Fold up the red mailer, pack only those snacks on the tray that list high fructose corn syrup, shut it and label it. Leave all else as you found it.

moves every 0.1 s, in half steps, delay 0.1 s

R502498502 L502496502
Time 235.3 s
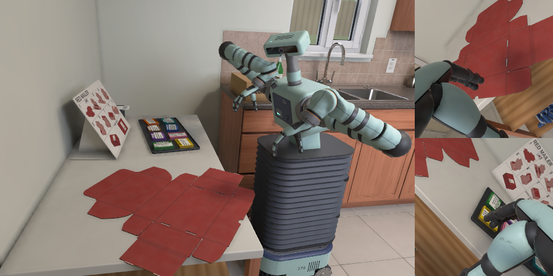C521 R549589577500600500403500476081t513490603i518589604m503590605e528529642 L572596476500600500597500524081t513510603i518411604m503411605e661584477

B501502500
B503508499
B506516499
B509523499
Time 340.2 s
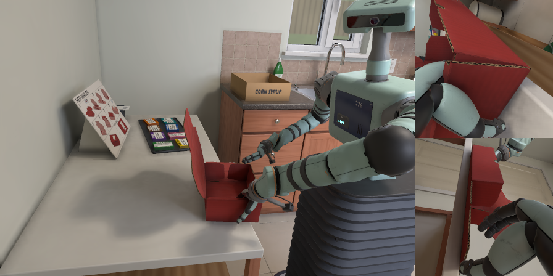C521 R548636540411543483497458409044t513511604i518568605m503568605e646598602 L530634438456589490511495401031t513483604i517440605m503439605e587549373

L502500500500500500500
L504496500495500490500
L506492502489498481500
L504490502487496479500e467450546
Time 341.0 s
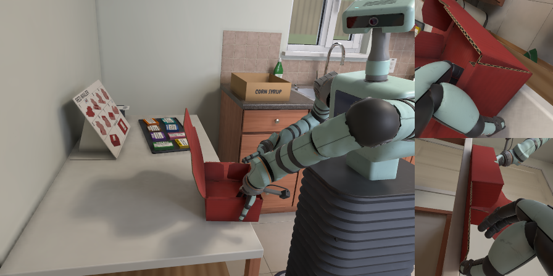C521 R548636540411543482497458409044t513511604i518568605m503568605e646598602 L532633438473594480511482402030t513482605i518440605m503439605e580539382

hold
L502496500
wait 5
R504498502
R506496502 L502498500
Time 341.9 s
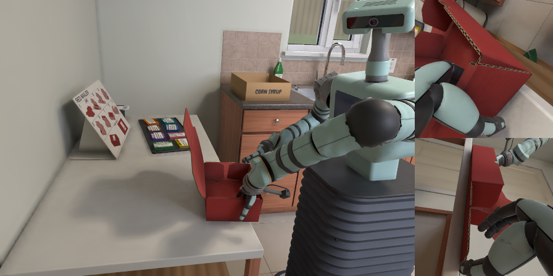C521 R548636540411543483497458409044t513511604i518568605m503568605e646598602 L532632438473594480511482402030t513482605i518440605m503439605e580539382

hold
hold
Lt500499500m501501500
Lt500494500i500504500m501505500
R502498500 Lm500505500
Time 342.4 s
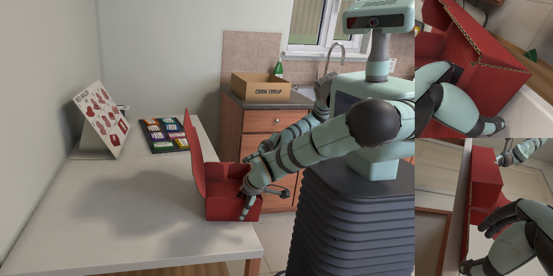C521 R549636541411543483497458409044t513511604i518568605m503568605e646598602 L532632438473594480511482402027t513480605i518441605m504441605e580539382

Lt500494500i500505500m500505500
Lt500495500i500505500m500505500
Lt500497500i500504500m500505500
Lt500501500i500505500m500505500
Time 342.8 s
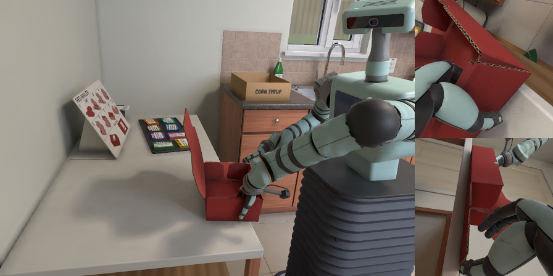C521 R549636541411543483497458409044t513511604i518568605m503568605e646598602 L532632438473594480511483402015t513474605i518446605m504447606e580539382

Li500505500m500500499
Li500505500
Lt500492498i500503499m500503499
Lt501481494i499508496m500507498
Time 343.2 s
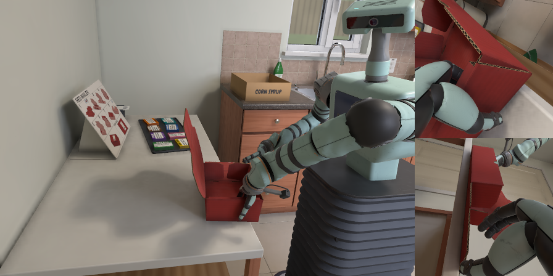C521 R549636541411543483497458409044t513511604i518568605m503568605e646598602 L532632438473594480511483402015t513476605i518449606m504447605e580539382

Lt503474490i499514493m500509497
Lt502480491i499516493m500509496
Lt502482492m501509496
Lm501509496
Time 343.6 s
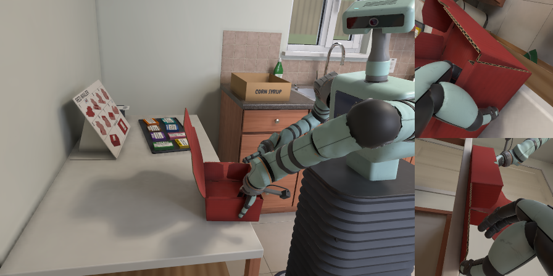C521 R549636541411543483497458409044t513511604i518568605m503568605e646598602 L532632438473594481511483402005t513467603i518451605m503450604e580539381

L498504498504500508500
L496512496511502519500
L498516496513502521500
L498520496509502514500
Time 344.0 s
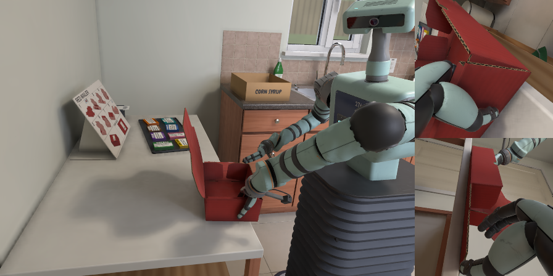C521 R549636541411543482497458409044t513511604i518568605m503568605e646598602 L531633438464592486511490401004t513468603i518452604m504451604e582540380

L496522494502502508500
L496524494500500506500t503479491i499511495m500506498
L496528494500500506500
L496530492502500506500
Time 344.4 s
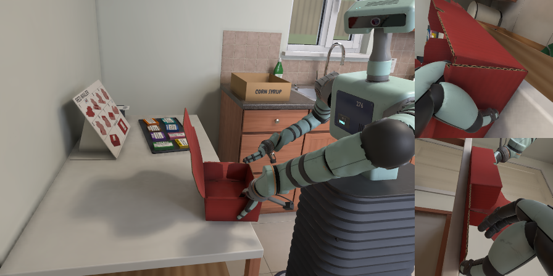C521 R549636541411543482497458410044t513511604i518568605m503568605e646598602 L531634438457590490511494401004t511470603i517454603m504453603e586548374

L496530492
hold
L494528492
hold
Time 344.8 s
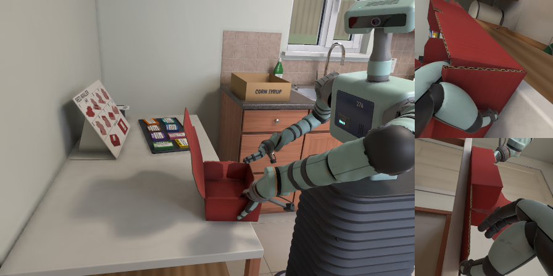C521 R549636541411543482497457410044t513511604i518568605m503568605e646598602 L531634439457590490512495401004t510470603i517454603m504453603e586549374

hold
hold
hold
R494498496
R492500496
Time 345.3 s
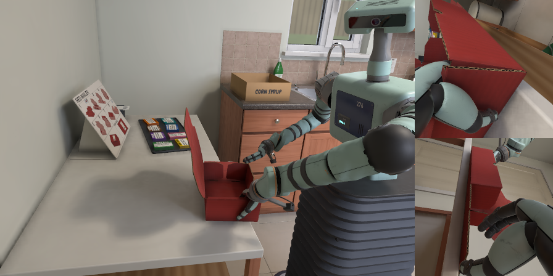C521 R549636541411543482497458410044t513511604i518568605m503568605e646598602 L531634438457590490512495401004t510470603i517454603m504453603e586549374

R494500496
R496498496
hold
hold
R503510490500510504500 L494524492
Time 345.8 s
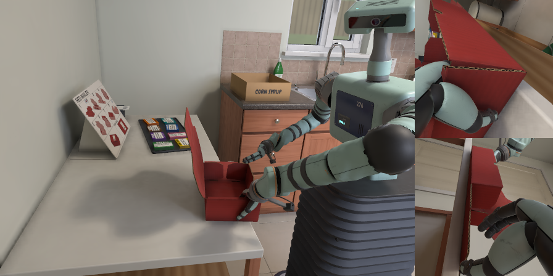C521 R549636541411543482497458410044t513511604i518568605m503568605e645598602 L531634438457590490512495401004t510470603i517454603m504453603e586549374

R511526485498520508500 L494518492
R505548488495516514500
R498564492493508518500
R488552495493508518500
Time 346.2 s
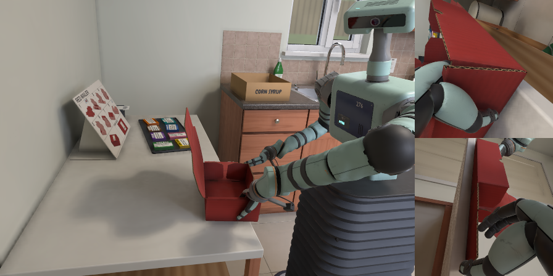C521 R550644539407534491492454411044t513511604i518568605m503568605e653610587 L531634438457590490511495401004t511470603i517454603m504453604e586549374

R476528495493508514500
R450508497496504508500
R432496498500502500500t500498500i500502500m500502500
R450478507501498486500t500494500i500506500m500506500
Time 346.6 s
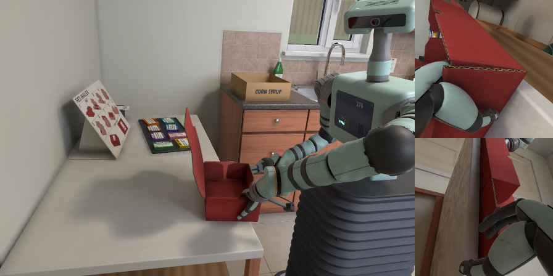C521 R542649539403525493493450414044t513511604i518568605m503568605e646617581 L531634438457590490511495401004t511470603i517454603m504453604e586549374

R481458513502496474500
R490436509502496470500
R488420497500496468500m500502500
R483414483500494468500
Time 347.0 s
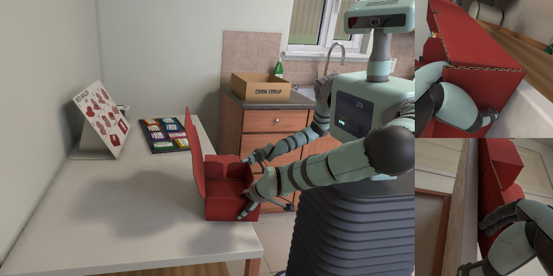C521 R537639540410543491486453413055t513506604i518573605m504573605e639605598 L531634438456590491511495401004t511470603i517454603m504453604e586549374

R482414471500494470500
R486418459500496470500
R487424451502496470500
R489434443502494470500e393434524
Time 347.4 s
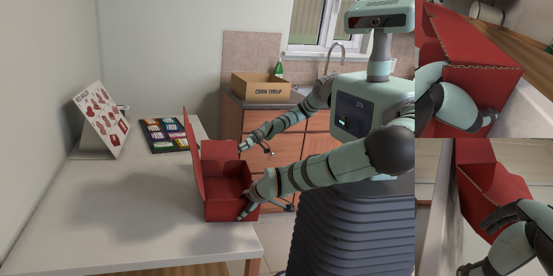C521 R535621533423562488479457412056t513505604i518573605m504574605e619588612 L531634438456589491511496401004t511470603i516454603m504454603e586549373

R490442434500494468500e392446506
R490452430500494468500
R490462426500494468500
R490474426502496468500m499501501
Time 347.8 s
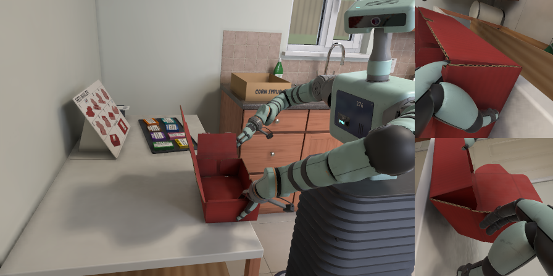C521 R534610519440579486473464411056t513505604i518573605m504574605e595579610 L531634438456589491511495401004t512470604i516454603m504454603e586549374

R490482428502494470500t500498500i500502500m499503501
R487488441500490472500m500502500
R485494455500486474500t500497500i500504500m500502500
R486508459503480476500i500506499 L494518496
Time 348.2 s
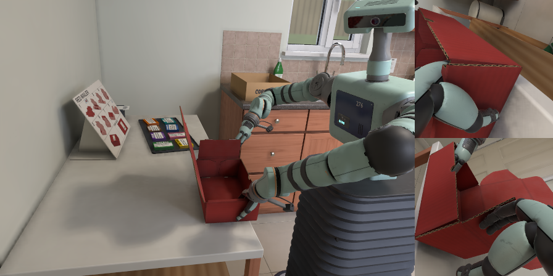C521 R532608505459590485471472409058t513504604i517572606m503576606e578576601 L531634438456589490512495401004t512470604i516454603m504454603e586549373

R485522457507476482500i501510499 L490516497
R484534463507474486500i501513499m500500499 L486516495
R484542471507474488500t500502500i501505500m500498499 L486514493
R485542479510478493500t500504500i500496500m500499499 L486514495
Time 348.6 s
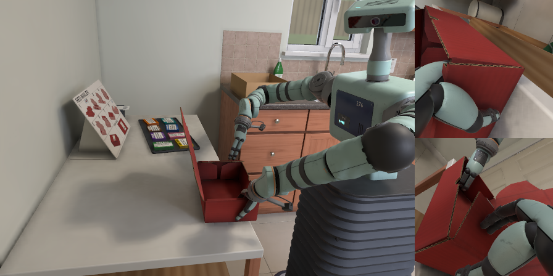C521 R530614497475595484485479403063t513502604i517578605m503577605e569575593 L529634438457589490512494401004t512471604i517455603m504454603e585547375

R487538485510482497500t500510500i500488500m500498500 L486512497
R490536493510482497500t501518499i500483499m500495500 L486510497
R490536497510482495500t501519498i500484499m500493500 L488510497
R492536502510490495500t501520496i500483498m500490499 L486508497
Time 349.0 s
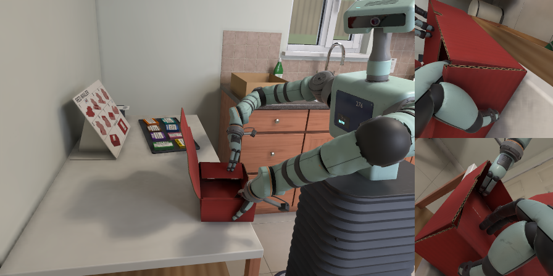C521 R527622494480597487500486401042t513515604i517568605m503573605e565577588 L527634438457590490512495401004t511470604i517454603m504453604e583545378

R490536507512498497500t499496500i500502500m500498500 L488508497
R470534504518500507500m500496501
R452530501527500514500i500507501m500493501
R460520502533500516500t500499501i500498501m500497501 L496508496
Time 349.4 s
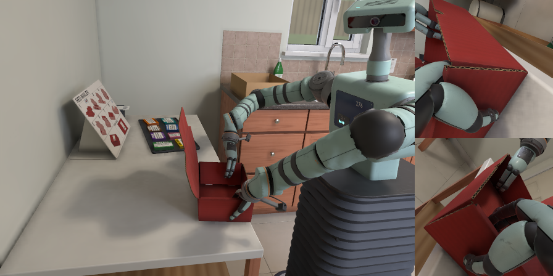C521 R522630496479598497503498400039t513515604i518568605m503567605e561578582 L526634438456589490511495401004t511470604i517454603m504453604e582543379

R478514505533500514500t501508499i500493500m500500499
R492508504521502509500
Rt500507499i500494499m500499499
R498500504t500503500i500493499
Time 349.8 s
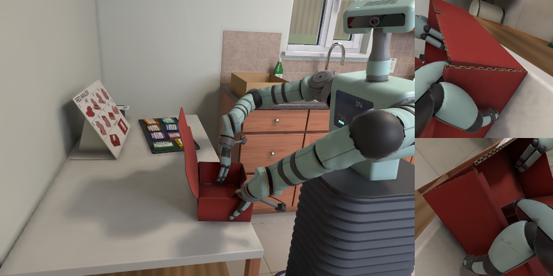C521 R518632497471594515502516401033t513521603i518566605m503566605e558576578 L525634438456589490511495401004t511470603i517454603m504453604e581543379

Rt500501500
hold
hold
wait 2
R498502502500500502500
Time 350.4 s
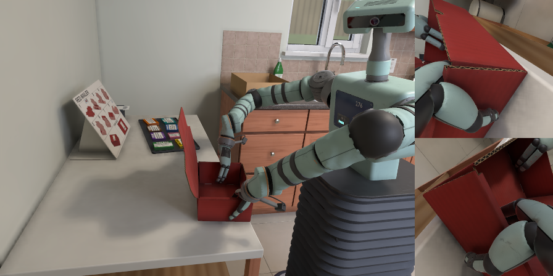C521 R518632497471594515502516401031t513522603i518566605m503565605e558576578 L525634438456590490511495401004t511470603i517454603m504453604e581543380

R496510502493498512500
R494518504485498521500
R496520506487500519500
R496520504493500514500t500502500i499493500m500499500
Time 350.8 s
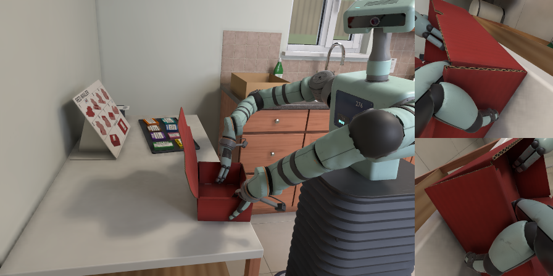C521 R517634496460592506502508400031t513522603i518566605m503565605e562580582 L525634438456589490511495401004t511470603i517454603m504453604e581543380

R496522504497500510500t500503500i499492500m500498500
R496524506498500508500t500505499i500493500m500499500
Ri500493500m500499500
R494522508504502504500t501505499
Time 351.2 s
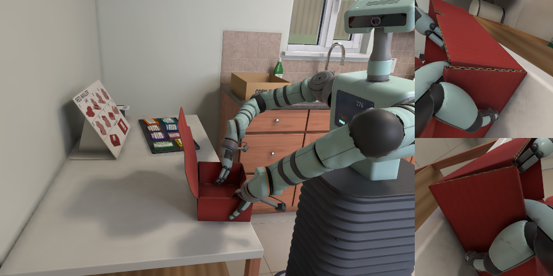C521 R517635496456590502503504400027t513524603i517563604m503564605e564582583 L525634438456589490512495401004t511470603i517454603m504452604e581543380

Rt501506499i500493500m500499500
Rt501507498i500492499
Rt501508498i500491499m500498500
Rt501509497i500490499
Rt501512497i500487499m500495499
R494512508t501513496 Lt505479491i500511495m500506497
R494502508t501514496i500486498
R494500506
